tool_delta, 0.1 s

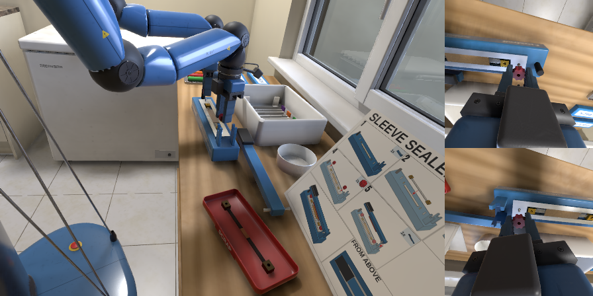R 45 350 715, 0 100 0, -53 0 84, 27. L -17 369 952, 0 100 0, -18 0 98, 27. Base. Camera 1255, 6 54 84, 99 -11 0

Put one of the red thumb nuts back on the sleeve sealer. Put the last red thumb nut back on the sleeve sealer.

R500501518500499499473 L500500503500500500473 B500500500
